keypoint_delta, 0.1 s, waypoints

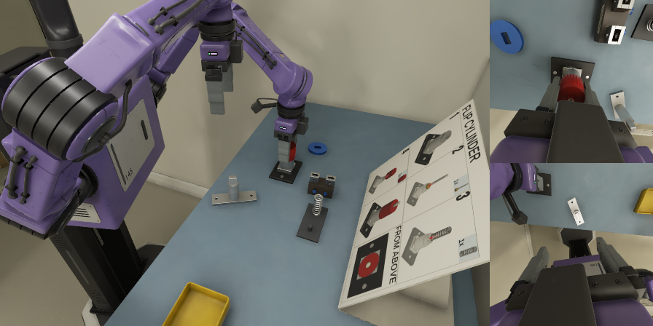R -56 293 595, 0 100 0, -13 0 -99, 94. L 104 507 677, 0 100 0, -45 0 -89, 43. Base. Camera 574, -2 62 78, 100 3 0

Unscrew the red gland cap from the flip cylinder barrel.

R500500499 L500497500526500503474500497 B500500500
